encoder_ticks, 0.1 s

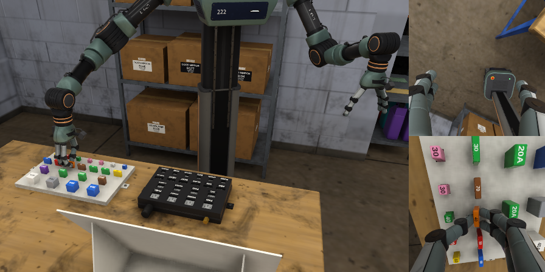R joints -1 52 48 61 -60 -6, 331 -686 22, 8 -5 -100, 87 -49 9, 6, tips 0 -12 146, 12 11 147, -12 11 147. L joints 22 20 93 21 -115 91, 511 352 204, 0 0 -100, 0 -100 0, 126, tips 0 75 145, 12 -74 147, -12 -74 147. Torso joints 916. Base. Camera 1396 -466 678, -85 22 -48, 24 97 1
2040,2641,2597,2740,1364,1975,6,0,-12,146,12,11,147,-12,11,147,2299,2277,3106,2283,741,3085,126,0,75,145,12,-74,147,-12,-74,147,916,0,0,2048

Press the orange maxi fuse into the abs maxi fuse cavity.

2038,2641,2598,2740,1364,1976,0,0,2,139,12,2,142,-12,2,142,2299,2278,3107,2284,741,3085,126,0,75,145,12,-74,147,-12,-74,147,916,0,0,2048
